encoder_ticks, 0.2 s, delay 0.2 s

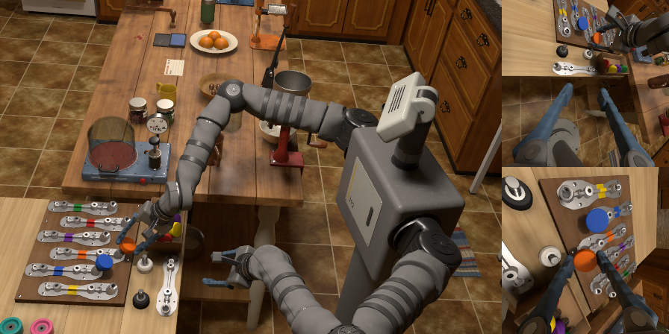R joints 99 30 -125 91 74 -63 -154, 695 -205 21, 56 -12 -82, 77 -28 57, 46. L joints 103 42 -115 129 -141 42 77, 485 10 122, 40 -58 -70, -45 -80 40, 53. Camera 711 994 1346, -22 -73 -65, -97 21 9
3172,2384,629,3081,2894,1330,291,46,3215,2528,737,3515,441,2523,2929,53

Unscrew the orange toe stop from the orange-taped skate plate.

3184,2383,620,3089,2892,1334,203,37,3215,2529,737,3516,440,2523,2929,53
